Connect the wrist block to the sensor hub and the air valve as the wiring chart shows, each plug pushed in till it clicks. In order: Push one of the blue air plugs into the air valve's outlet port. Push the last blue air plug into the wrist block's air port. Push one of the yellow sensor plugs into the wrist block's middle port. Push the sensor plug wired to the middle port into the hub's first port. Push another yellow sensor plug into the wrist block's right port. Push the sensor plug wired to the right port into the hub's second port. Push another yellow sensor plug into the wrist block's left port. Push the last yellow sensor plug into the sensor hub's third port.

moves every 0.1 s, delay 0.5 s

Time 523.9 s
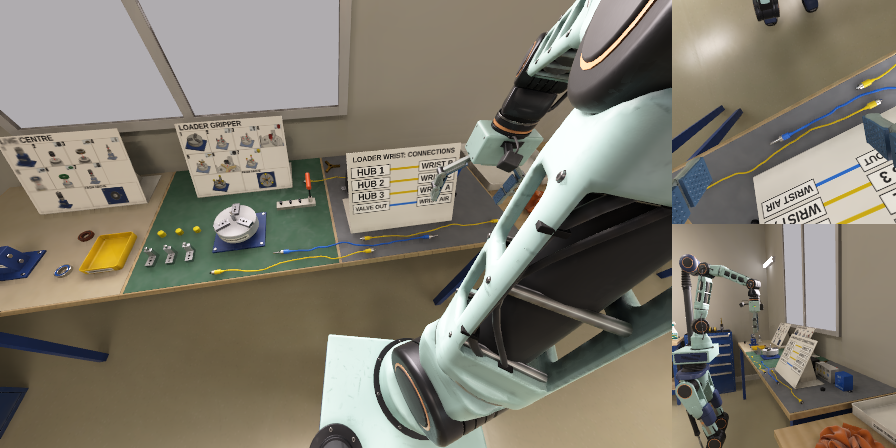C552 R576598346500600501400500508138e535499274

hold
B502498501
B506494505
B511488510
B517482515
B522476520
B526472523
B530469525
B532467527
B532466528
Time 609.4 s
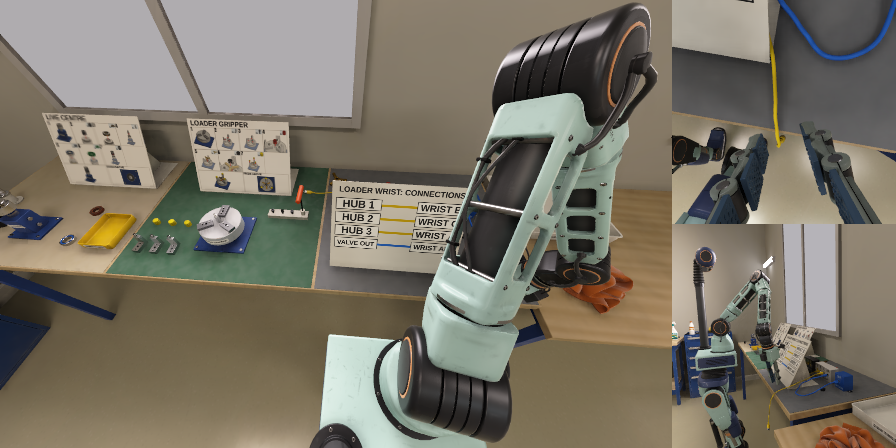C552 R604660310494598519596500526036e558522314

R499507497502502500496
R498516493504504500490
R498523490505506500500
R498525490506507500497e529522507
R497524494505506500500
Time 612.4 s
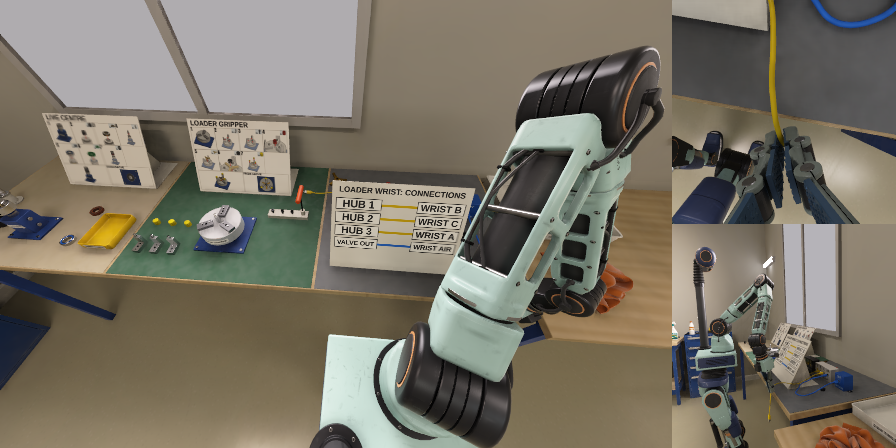C552 R605667307490597521590500544004e565527316

R510484517500475496500
R511483519499474496500
R512483520499474495500
R513483521500473495500e493498501
R513484520500474496500
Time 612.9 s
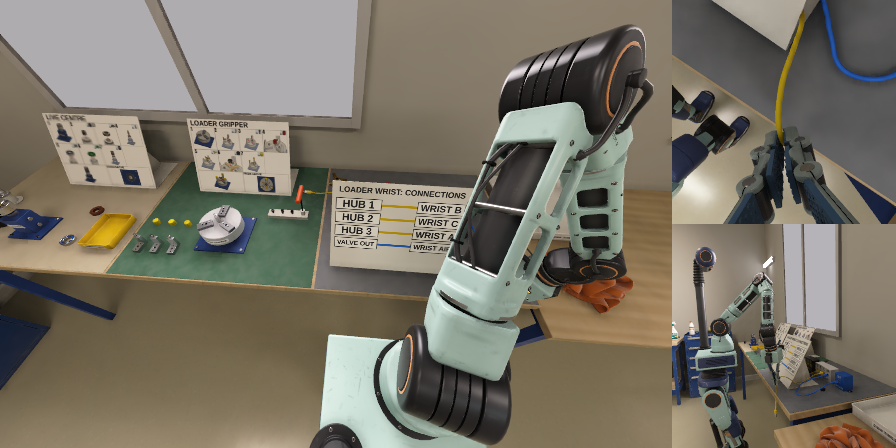C552 R611657314488598513566498576004e559524315

R513484520500474496500
R513483521500474496500
R513483521500475496500
R513483521500474496500
R513483520500474495500
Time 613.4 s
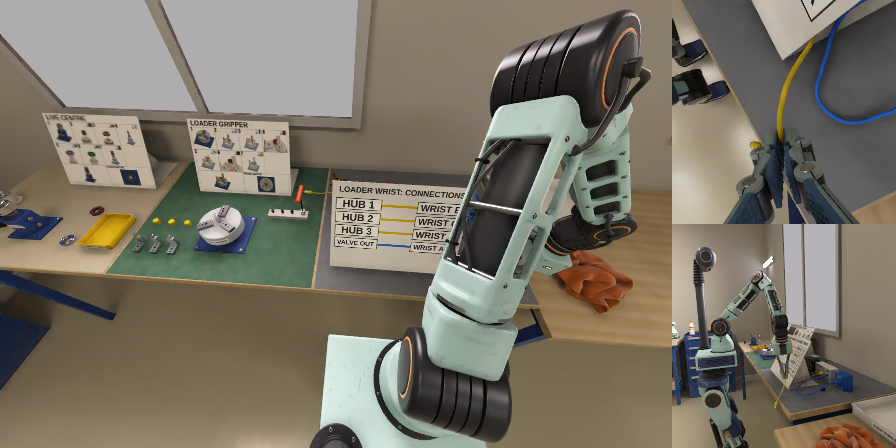C552 R618648325492599507520495598004e556522315

R513483520500475495500
R512483520500475496500e501501500
R512485519500476496500e502501500
R510488516500479497500e503500499
R508490512501484498500e502500499
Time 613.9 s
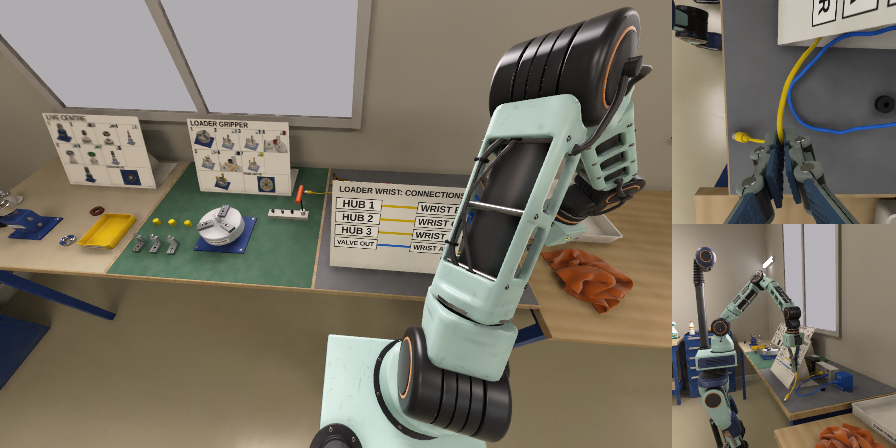C552 R625639336497600503469496595004e555521314

R505493508501490498500e501500499
R503496505e501499499
R501499501500499499500
hold
hold
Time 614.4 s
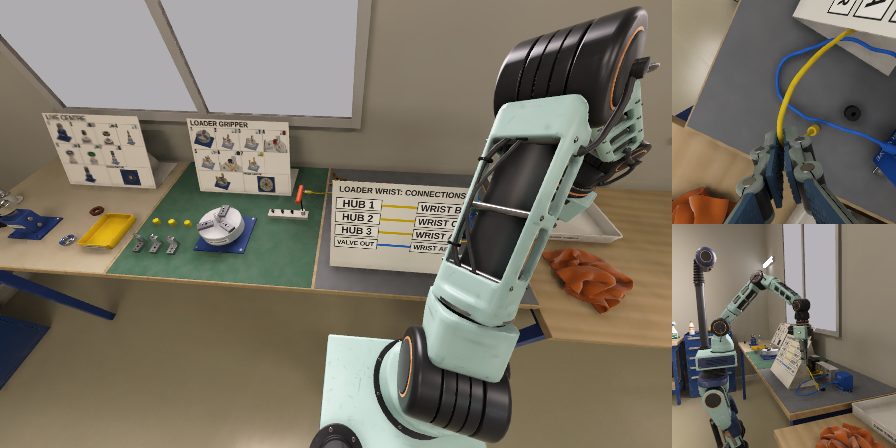C552 R631630346502600503431499573004e557522314

hold
hold
hold
hold
hold
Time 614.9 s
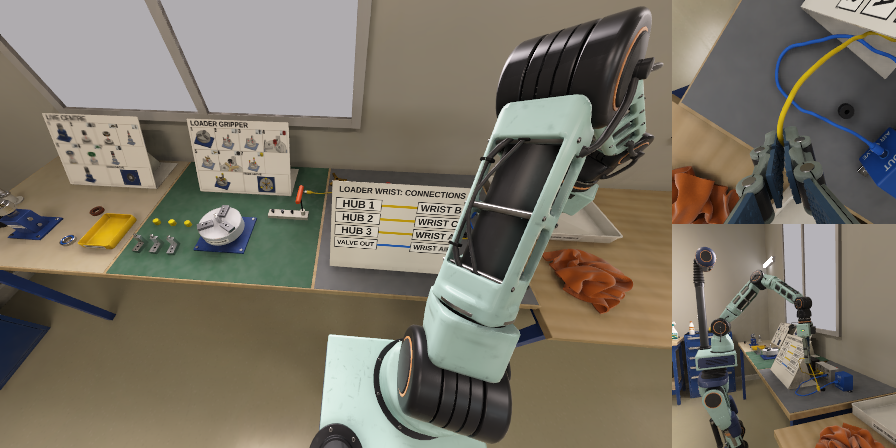C552 R632629348504600504427500568004e556521313

hold
hold
hold
hold
hold
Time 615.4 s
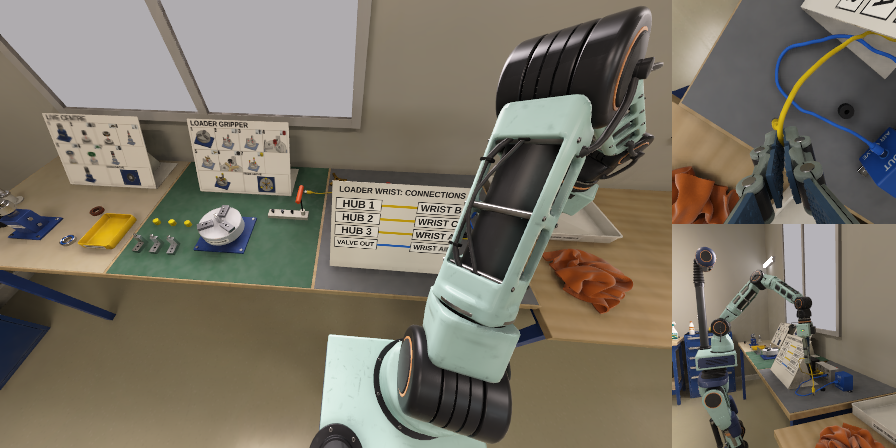C552 R632629348504600504427500568004e556521314

hold
hold
hold
hold
hold
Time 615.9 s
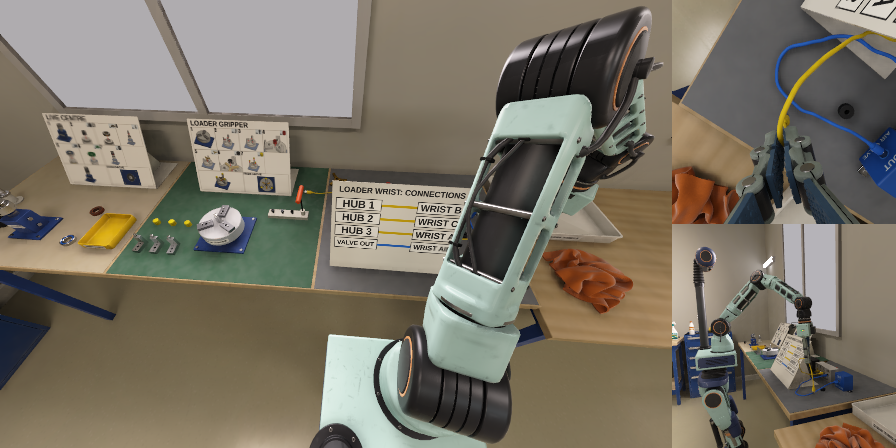C552 R632629348504600504427500568004e556521313

hold
hold
hold
hold
hold
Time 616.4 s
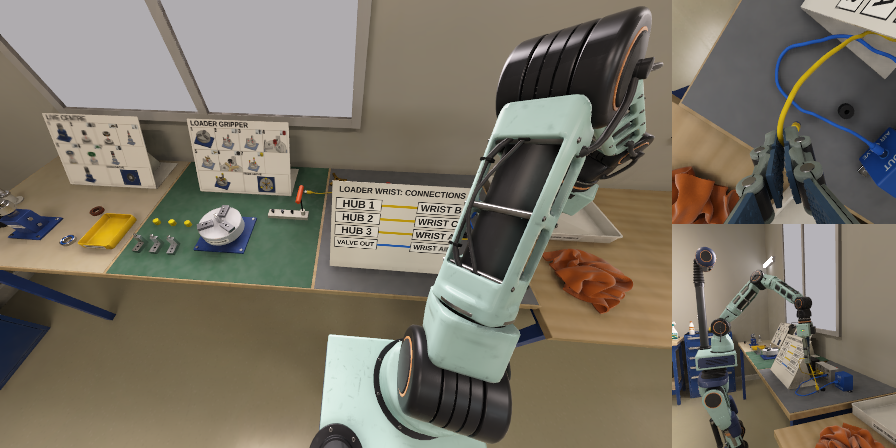C552 R632629348504600504427500568004e556521313

hold
hold
hold
hold
hold
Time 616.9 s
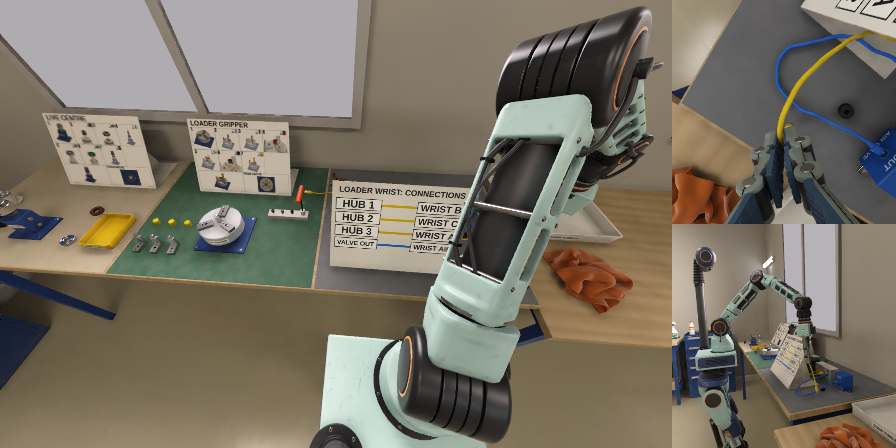C552 R632629348504600504427500568004e556521313

hold
hold
hold
hold
hold
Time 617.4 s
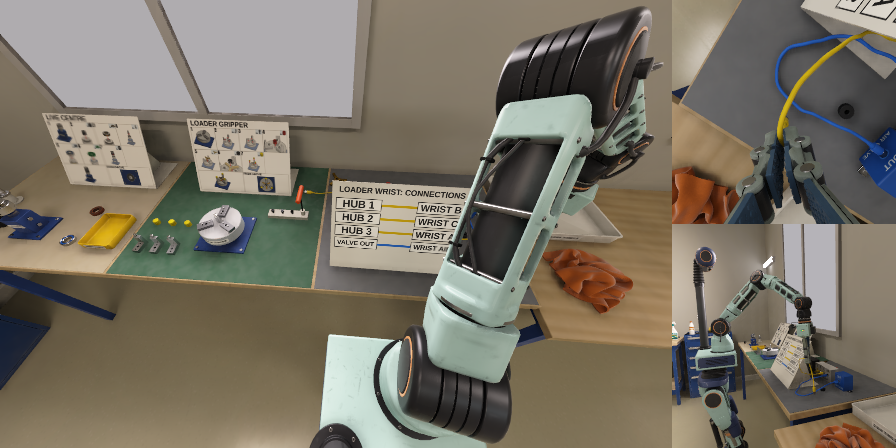C552 R632629348504600504427500568004e556521313

hold
hold
hold
hold
hold
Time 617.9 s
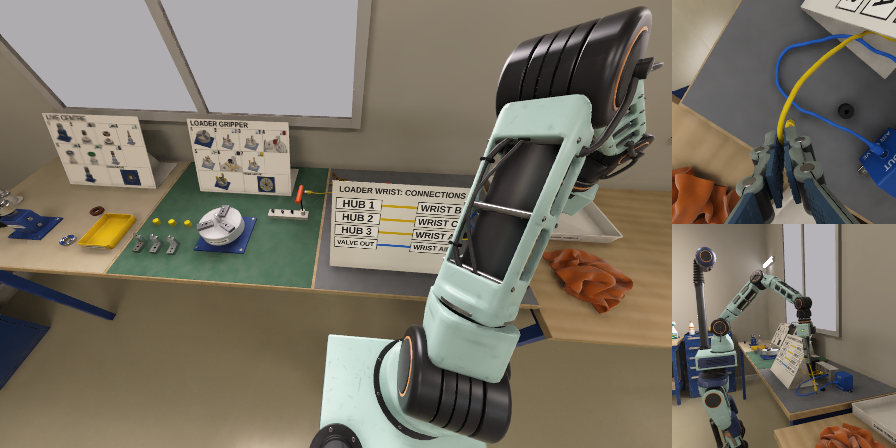C552 R632629348504600504427500568004e556521313

hold
hold
hold
hold
hold
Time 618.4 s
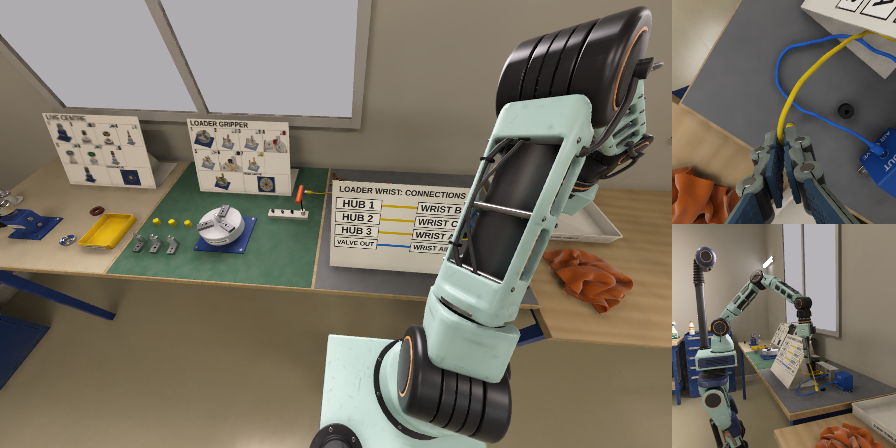C552 R632629348504600504427500568004e556521313

hold
hold
hold
hold
hold
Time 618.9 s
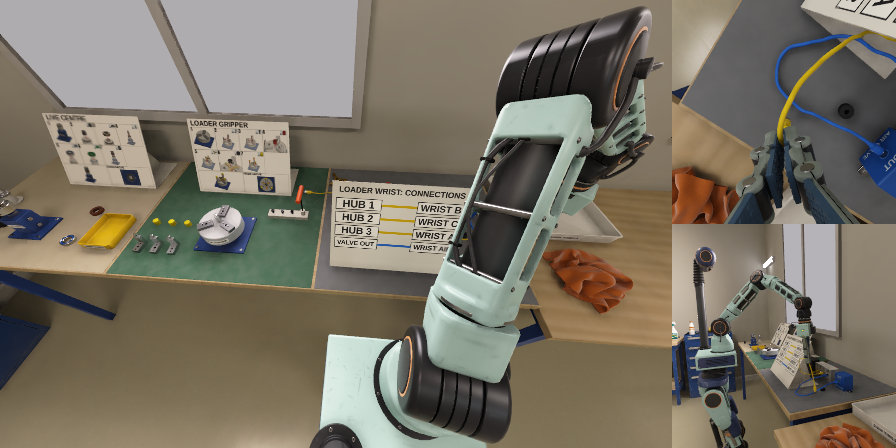C552 R632629348504600504427500568004e556521313

hold
hold
hold
hold
hold
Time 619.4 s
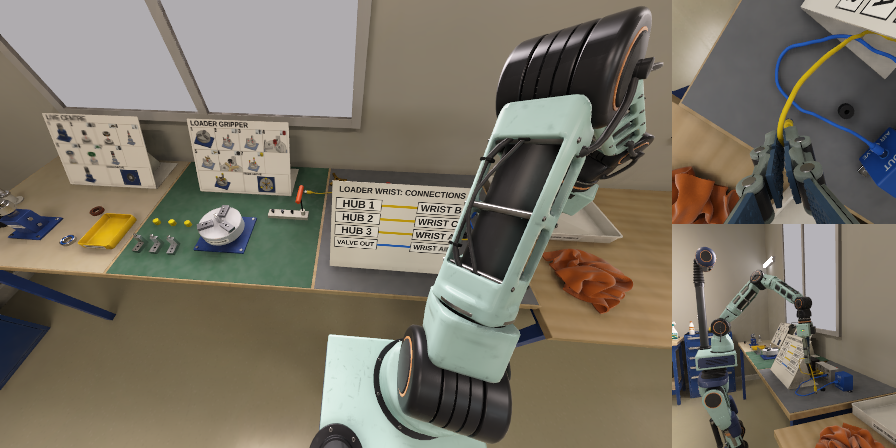C552 R632629348504600504427500568004e556521313

hold
hold
R499505499503496498500
R499512498507492495500
R499517497511490493500
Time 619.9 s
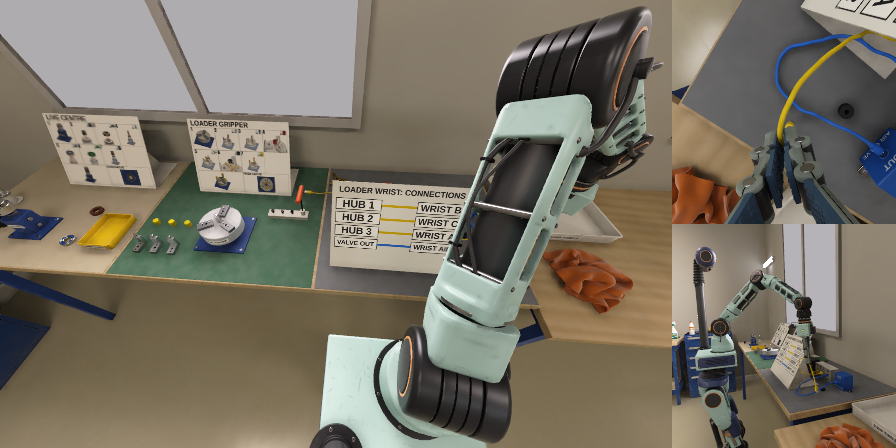C552 R632629348504600504427500568004e556521313

R498520495512488492500
R497519493510489493500
R497517491507492495500
R495520487504494497500
R493524483502494499500
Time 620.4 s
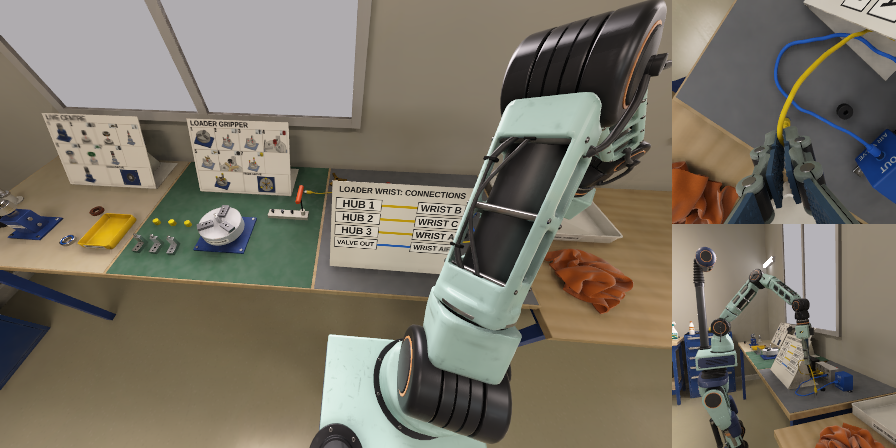C552 R632633347508599511422499562004e557518309

R492527481502494499500
R493528481501495499500
R493529482500496500500
R493532483500496501500
R495533486499496501500
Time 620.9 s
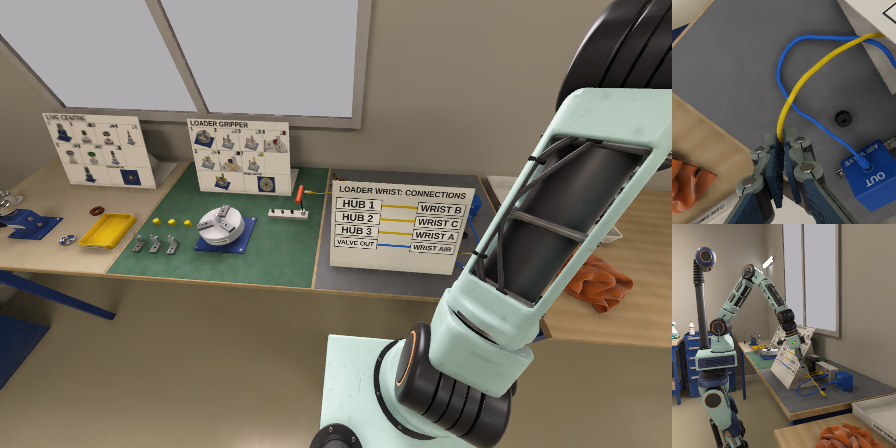C552 R629644342515595527412500548004e564514299

R496532488499497501500
R496525491499498500500e522513495
R497517493499498500532
R498509496
hold
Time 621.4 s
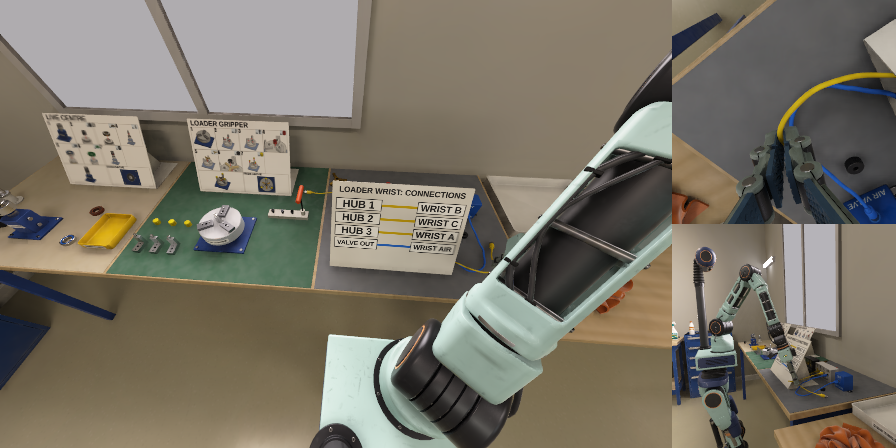C552 R626660332513595529409500541004e578518294

hold
hold
hold
R500499501
R501491502499500500500
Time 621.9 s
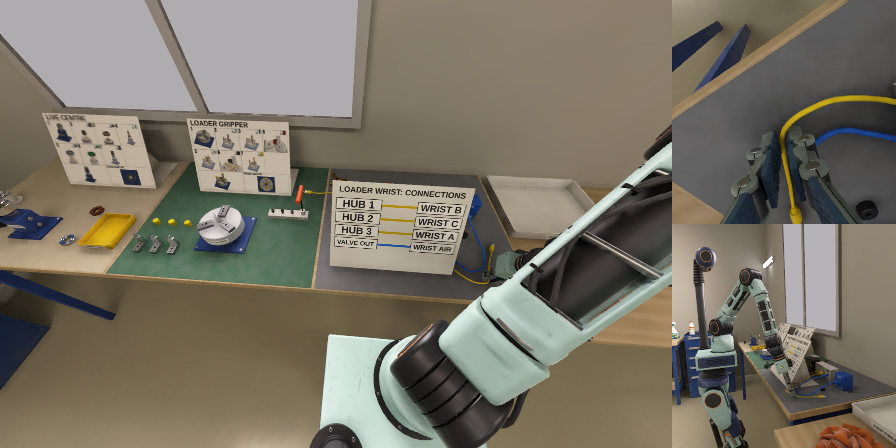C552 R624670328511596527407500537021e586523292

R504483506497500501500
R509479516494499503500e469499533
R515480525490499504500e469509542
R521484533487499505500
R524489538486499505500
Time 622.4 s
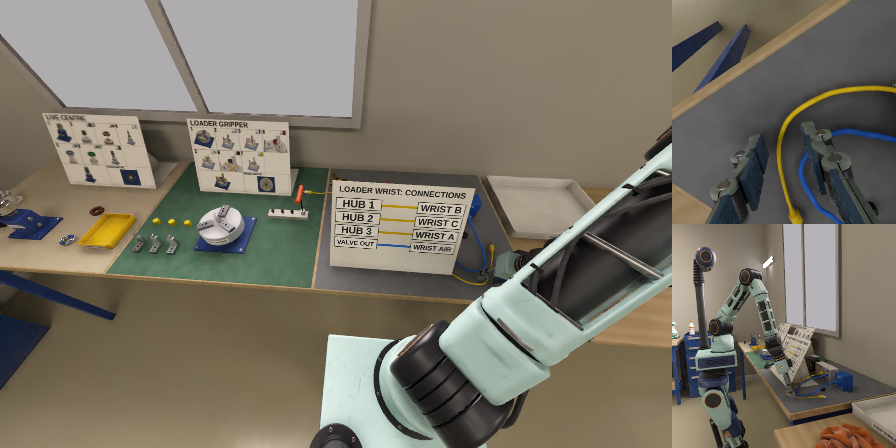C552 R624670328511596527407500538036e584522294

R526494541486499504500
R526498541487499503500
R524500539489498503500
R521500535491497503500
R517501526494498502500
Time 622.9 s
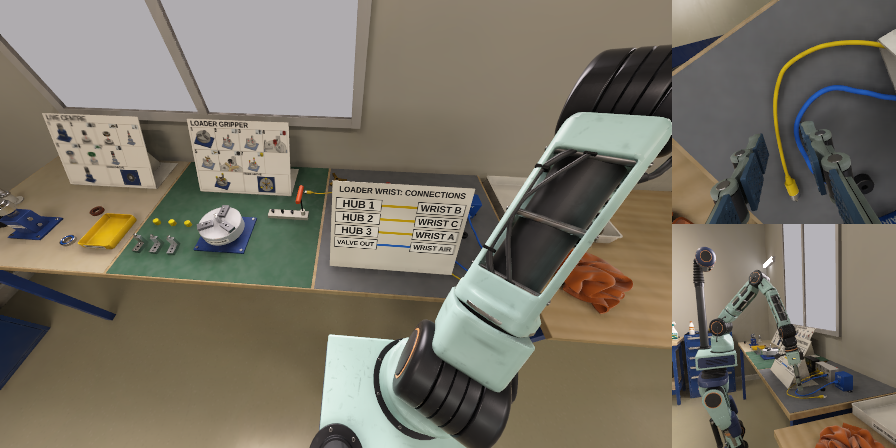C552 R632660341504599512407499536036e571530316

R510501517496499501500
R505501509
hold
hold
hold
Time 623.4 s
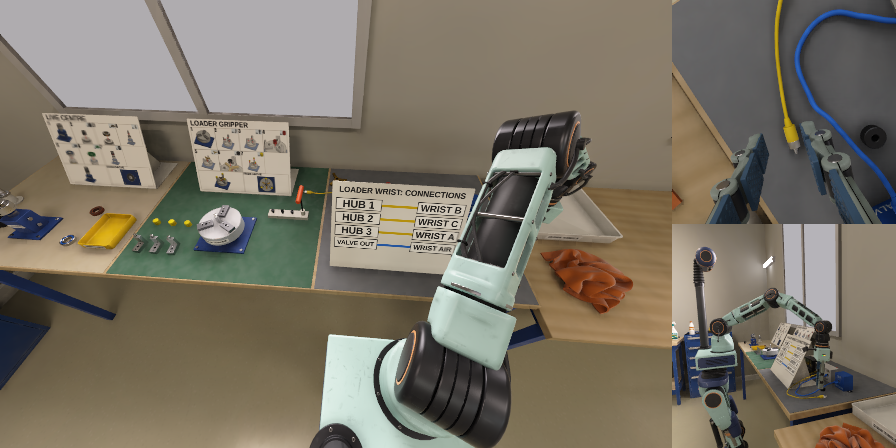C552 R645658361497599490405500533036e578555328

R495510497
R490520494
R491527494e494506506
R494528496e497511506
R497522497
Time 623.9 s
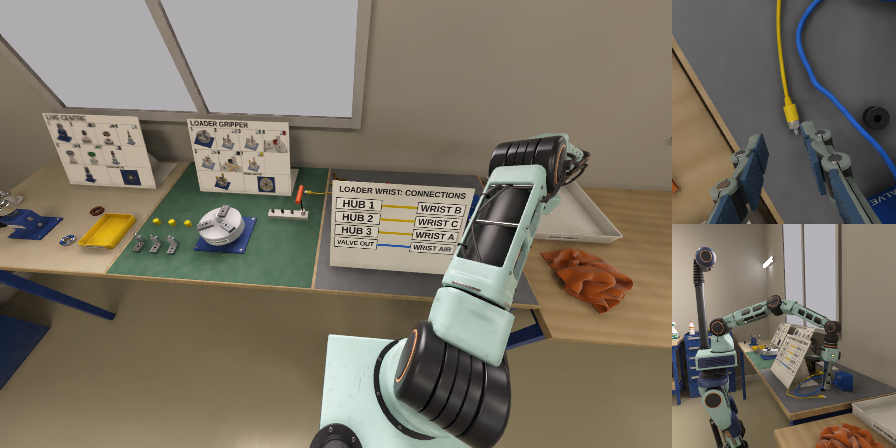C552 R647659365496599488405500532036e580559329

R499514498
hold
R500502500
hold
R500500500500500500464
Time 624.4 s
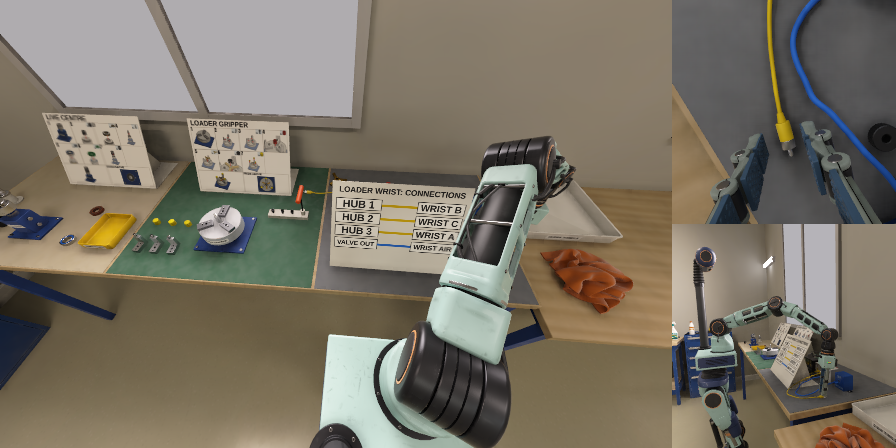C552 R643671362496599488405500532036e578562331

hold
hold
hold
hold
hold
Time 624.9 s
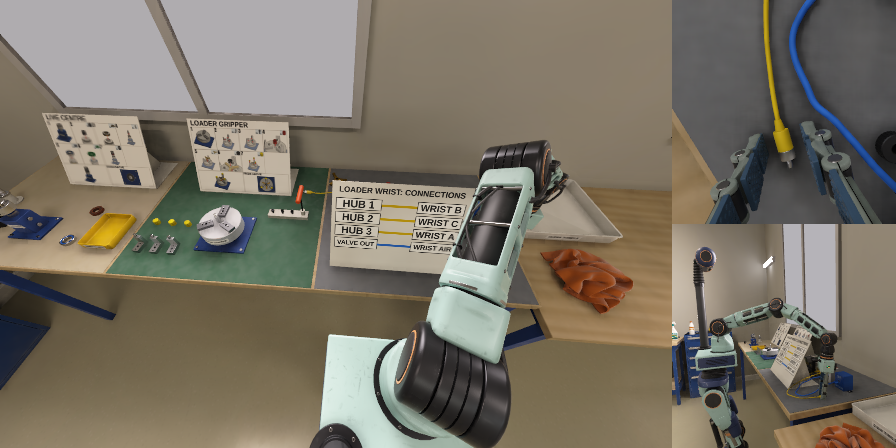C552 R643673362496599488405500532034e579563331

R500495500
R500488501
R500480501
R500475501
R501478501
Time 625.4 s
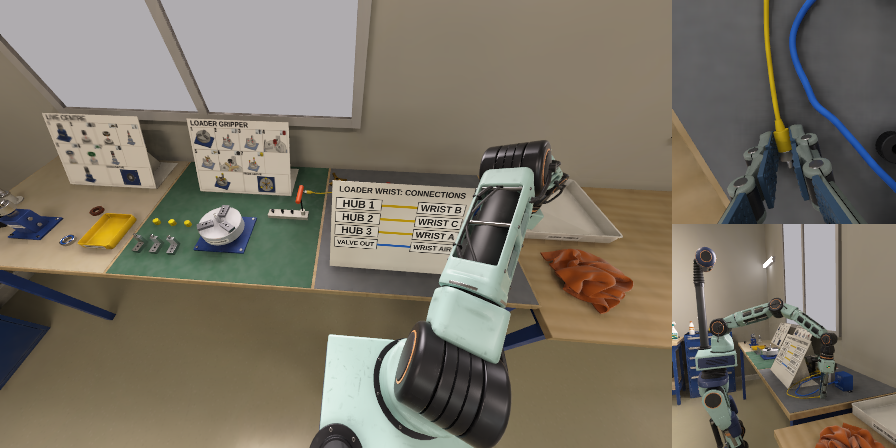C552 R643673362496599488405500532014e579563331

R500490501
hold
hold
R500500500
R498495501
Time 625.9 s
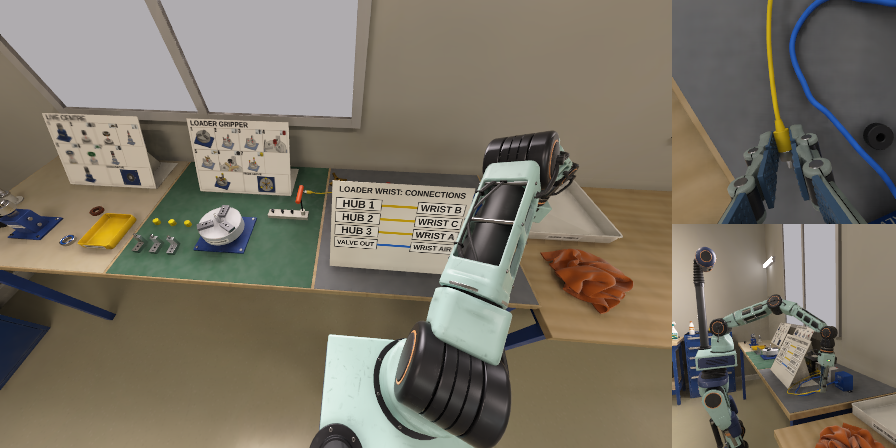C552 R643663363496599488405501532014e577557330

R495485504
R486477509
R473475515
R463477519
R458480522e469484506
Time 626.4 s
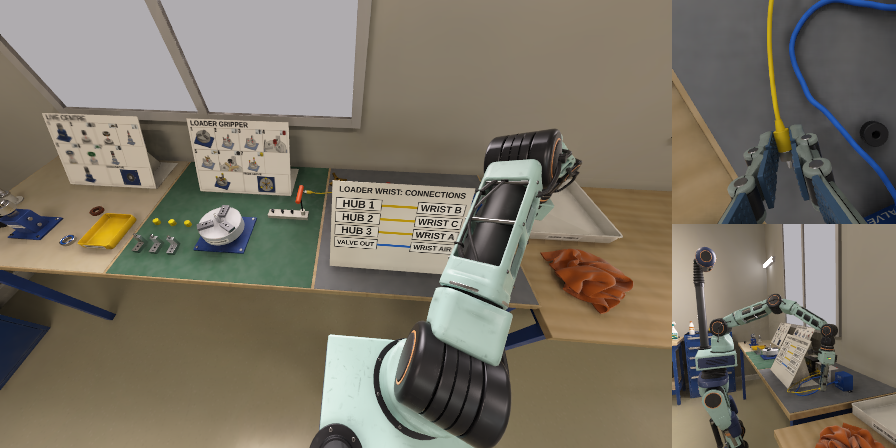C552 R643662363496599488405500532014e577556329

R456484522e468487506
R454487522e469488504
R451490521e470489502
R452492520e471491501
R450495518e471492501
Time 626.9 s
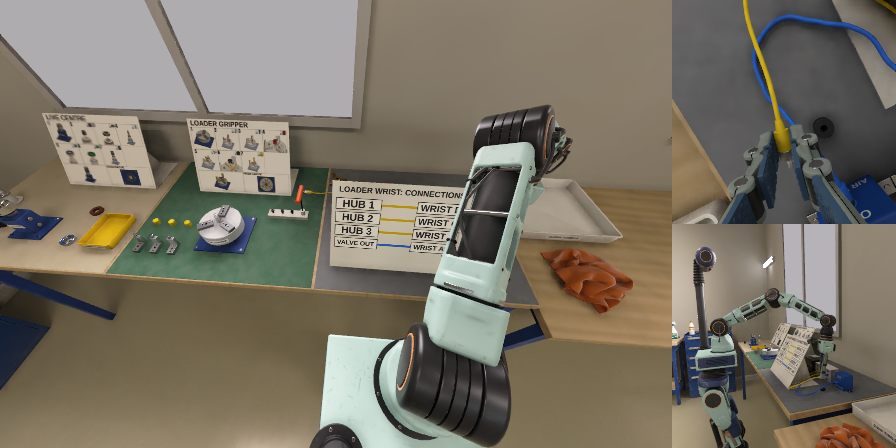C552 R627650371497599488405501532014e565547331

R449497517e471493501
R449499516e471494500
R450500514e472495499
R450501514e474497499
R449502514500501501500e474498498
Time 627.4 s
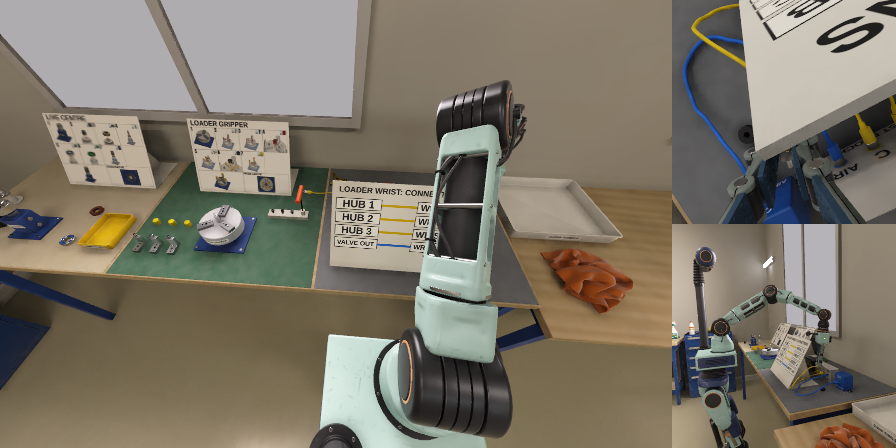C552 R601644382497599488405501532014e548541332

R448503513e474500498
R448503513
R449505512
R448509511499500501500
R452514508498499501500
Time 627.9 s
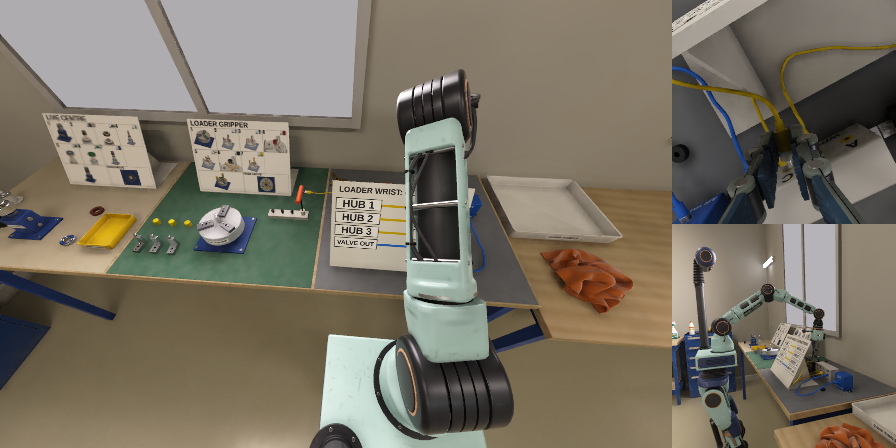C552 R573645391496599488405501532014e532539332

R454518507497498502500
R460521505498496501500
R467522503500494501500e482514504
R473521502501491501500e483512502
R480519503502488500500e488508500
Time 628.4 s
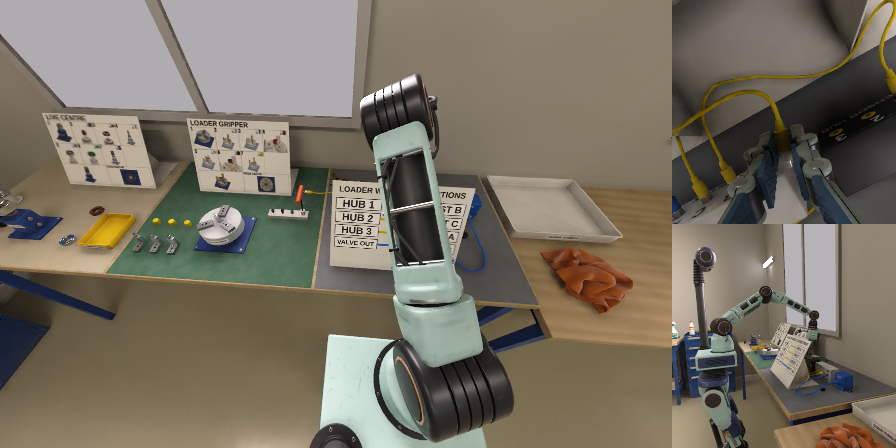C552 R545649396496599486405500532014e519541332

R485515502503488499500e491502498
R491510501503491500500
R495505501502495500500
R499502501501498500500
R500500500
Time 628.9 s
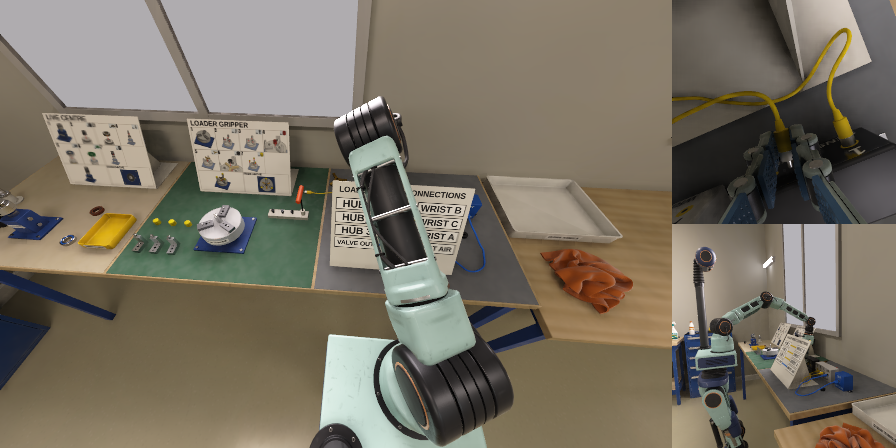C552 R527660398497599484402500518014e511549334

hold
hold
R500500498
R500500497
R502500500
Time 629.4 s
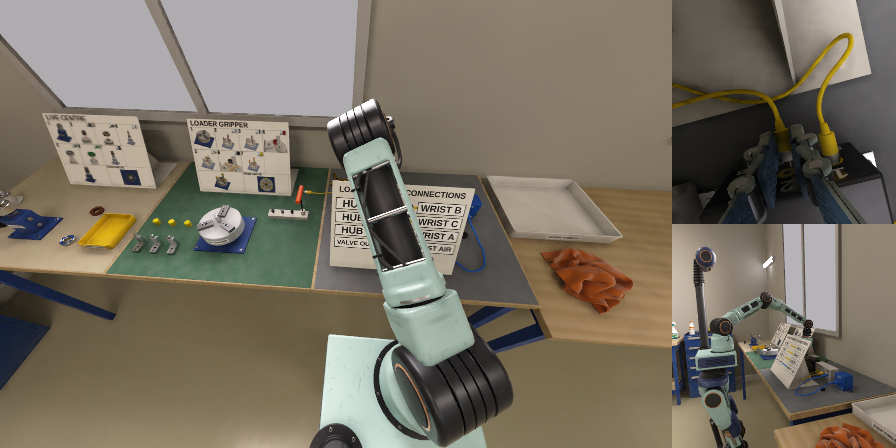C552 R524663399499599487400500509014e509549334

R505501504
R505501505
R502501506
R500500508
R500500509501499500500
R501499512502500500500
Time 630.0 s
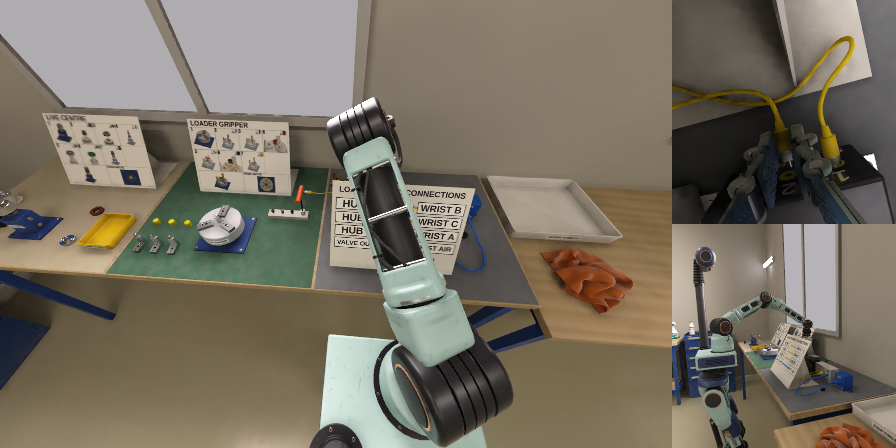C552 R525663399499599487400500509014e510549334

R501499514
R501499513
R501499510
R500499505
R500499500501500500500
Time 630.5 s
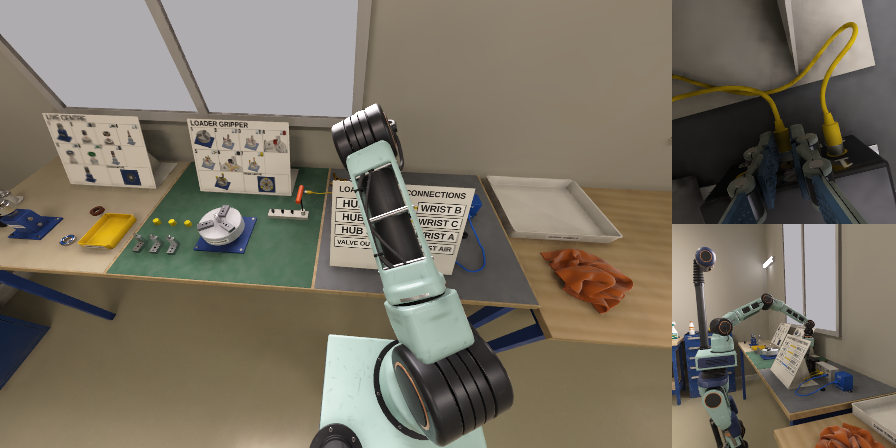C552 R526664402499599486400500508014e511552336

R500499499
hold
hold
R500499500501500500500
R500499501503500499500
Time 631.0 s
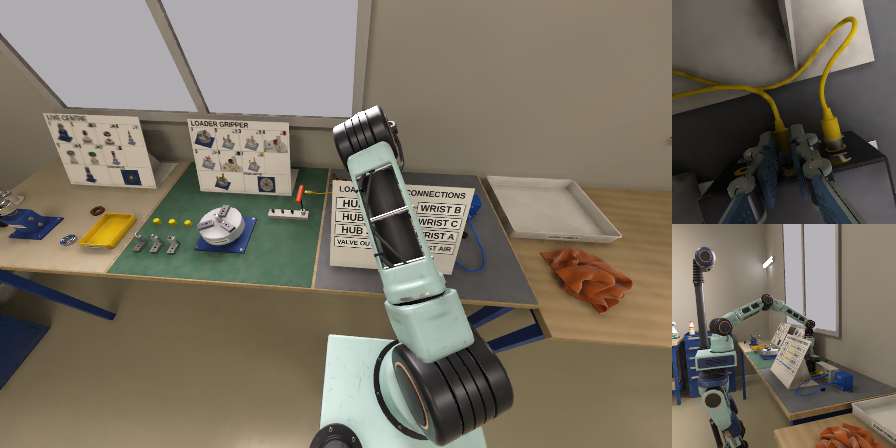C552 R526664402499599487400500509014e511552336

R500499504503500499500
R500499507503500500500
R501499509
R501499510
hold
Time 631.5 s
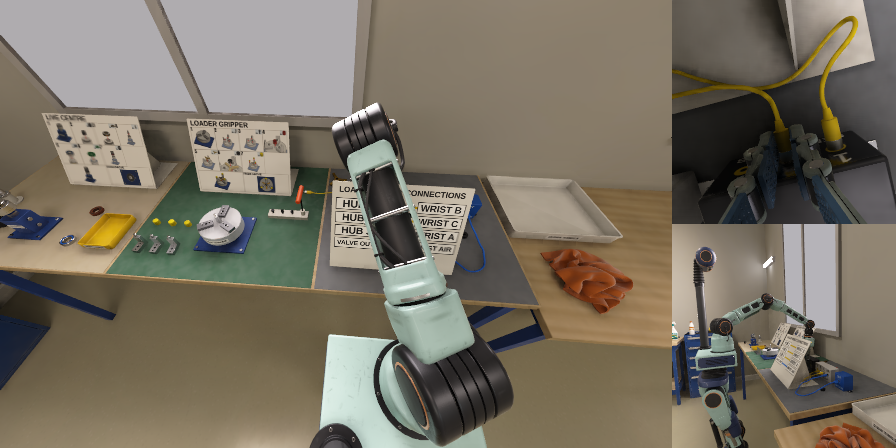C552 R526664402499599489400500508014e511550335

R501499509
R500499504501500500500
R500499500500500500500
R500499499
R500499499
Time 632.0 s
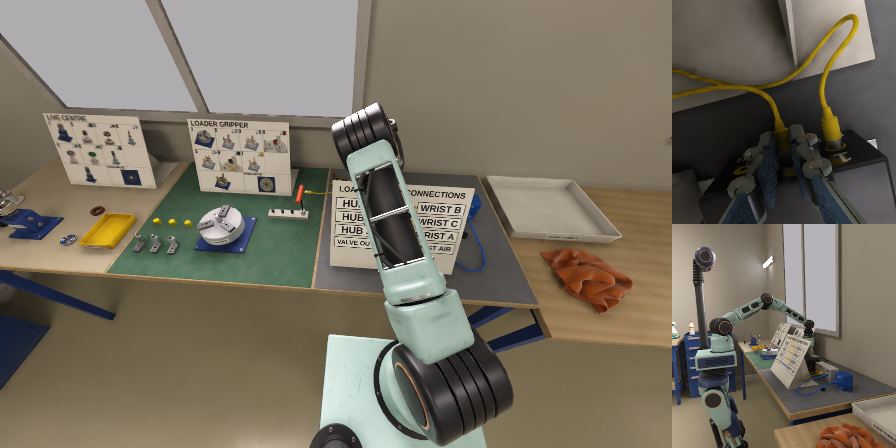C552 R526664403499599489400500508014e511551336

hold
hold
R500499500
R500499501500500500522
hold
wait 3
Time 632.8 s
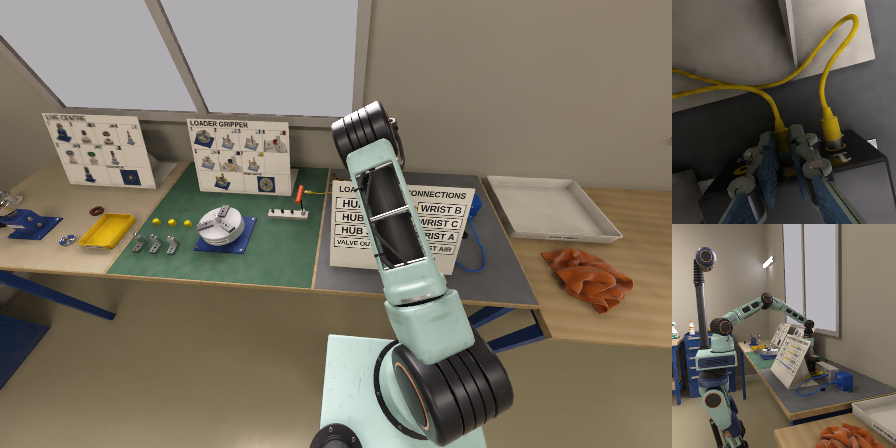C552 R526664402499599489400500508014e511550335

hold
R499499500
R500491500499501500500
R503482499498502500500
R511478497496505500500
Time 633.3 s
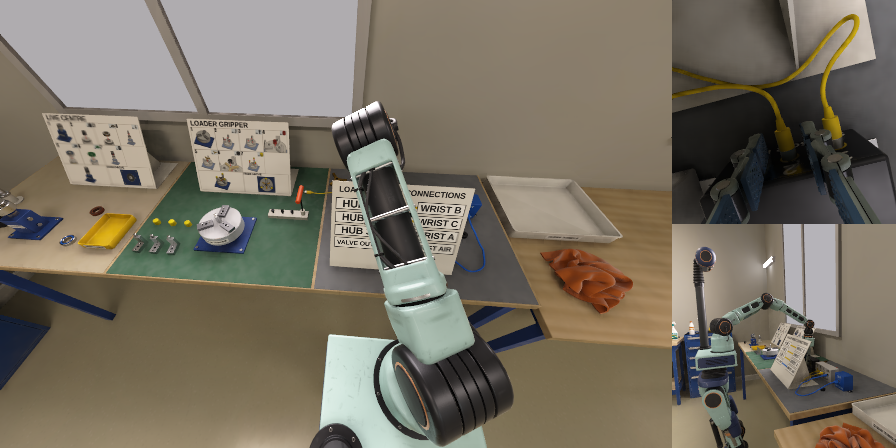C552 R526664402499599489400500508036e511550335

R518479495495508500500
R525482496496511501500
R531485497499514501500e514497502
R536487500502515500500e513495501
R540487502503517499500e516492499
R545489502504519498500
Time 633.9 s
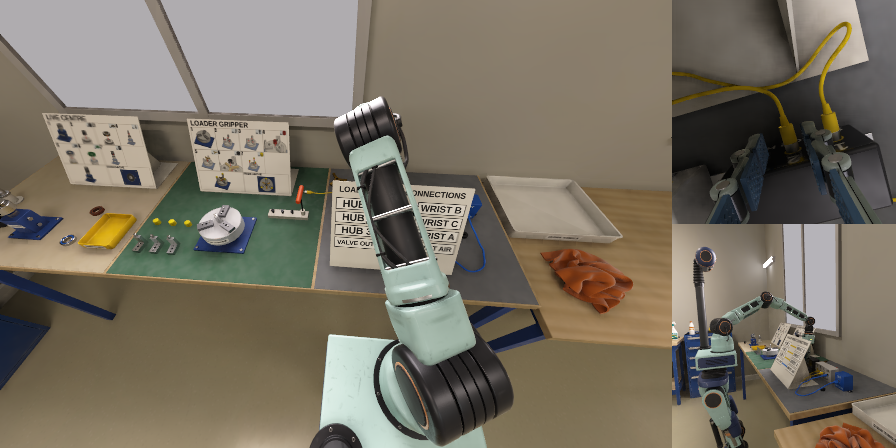C552 R529656402498599485401500514036e514548335

R549491502503520498500
R550492501501521499500
R550495499500523500500
R550497497500525500500
R550498497499526500500
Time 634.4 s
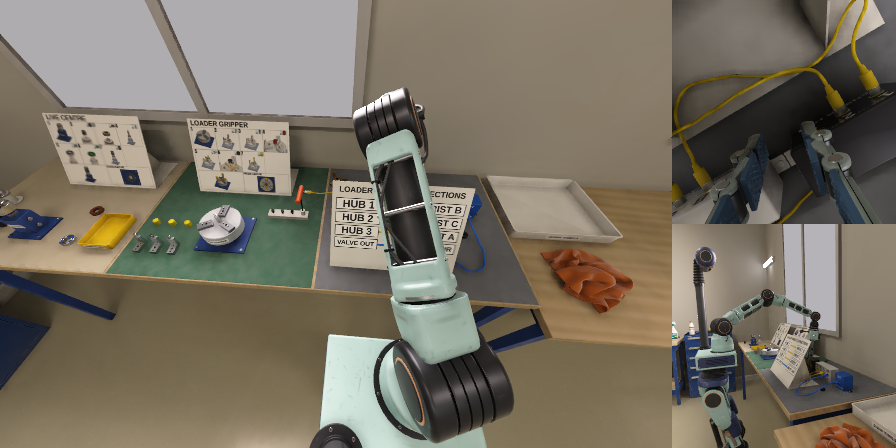C552 R548648401494599488409500541036e523544335

R549500497499527501500
R548501499500528501500e530516504
R546503499500528500500
R542505499501528499500
R539507499501526499500
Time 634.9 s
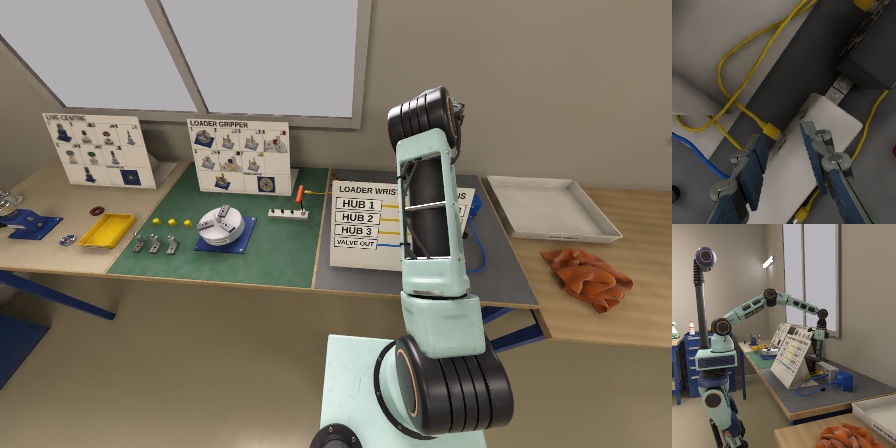C552 R576645401491599492436500577036e539548337

R536507498500524499500
R528507499500518499500
R518505499501512500500
R508502500501506500500
hold
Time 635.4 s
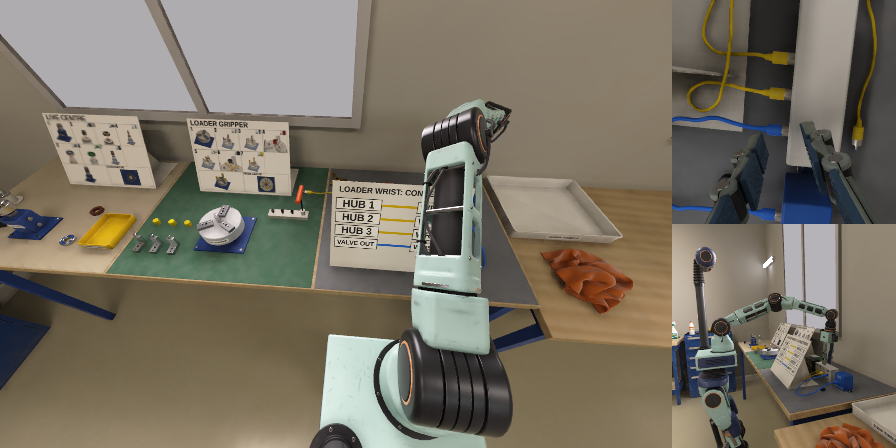C552 R602646400487599498484500599036e555556338

hold
R500500500
B501501500
B509504500
B522509500
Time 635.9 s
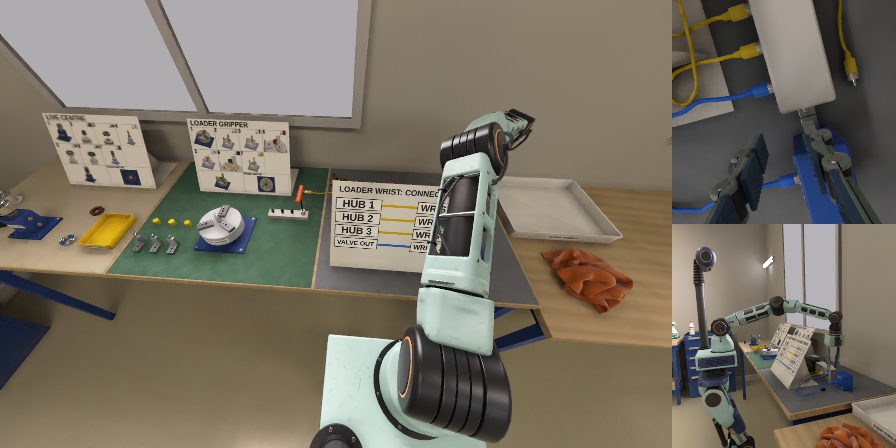C552 R613649400487599501510500600036e561560338

B536514500
B545518500
B546519500
B538516500
B525510500
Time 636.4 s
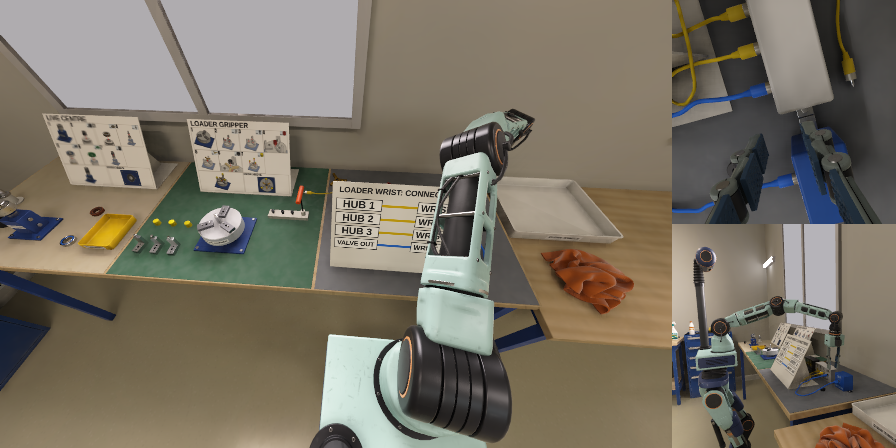C552 R613648400487599502509500600036e561560340

hold
hold
hold
hold
hold
